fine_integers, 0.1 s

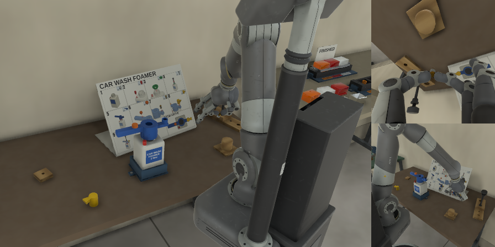R 455 -333 127, 28 -23 -93, 62 79 -1, 6, tips 0 -17 158, 30 95 177, 0 12 160, -30 95 176. Base. Camera -362 815 911, 56 -64 -52, -73 -69 6
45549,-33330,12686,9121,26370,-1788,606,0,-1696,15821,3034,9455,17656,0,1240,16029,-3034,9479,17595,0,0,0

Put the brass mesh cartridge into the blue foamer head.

45851,-28202,15199,9600,25523,-1453,0,0,-894,15321,3034,9415,17674,0,-44,15312,-3034,9491,17586,5,1,1
